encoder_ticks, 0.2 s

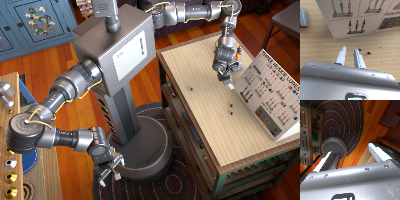R joints -41 122 21 131 -56 3 149, 366 -430 240, 0 0 -100, 0 -100 0, 110. L joints 90 46 -116 115 -74 -33 19, 496 385 136, 31 26 -91, 64 -77 -1, 25. Torso joints 807. Base. Camera 857 -604 1355, -44 41 -80, 76 64 -9
1581,3439,2289,3539,1405,2082,3746,110,3077,2576,725,3357,1205,1672,2263,25,807,0,0,2048

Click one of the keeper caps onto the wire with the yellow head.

1579,3438,2289,3539,1406,2080,3746,110,3049,2500,739,3278,1218,1682,2263,25,809,0,0,2048
